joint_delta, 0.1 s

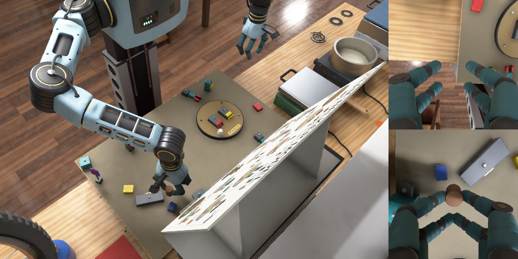R joints 95 50 -113 86 -86 71 19, 524 -288 942, 1 -1 -100, -96 -28 0, 17, tips 18 -15 130, 19 17 131, -19 5 126, -19 -5 126. L joints 108 74 -106 136 -86 87 -26, 343 237 1045, 0 0 -100, 4 -100 0, 34, tips 18 25 131, 19 -25 131, -19 -25 131, -19 25 131. Torso joints 766. Base. Camera 853 -526 1796, -42 40 -81, 67 74 2

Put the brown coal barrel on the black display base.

R507435501536504501753485t500525487i500462476m500476484r500524484 L500501500500500500500501t500500500i500500500m500500500r500500500 B500500500
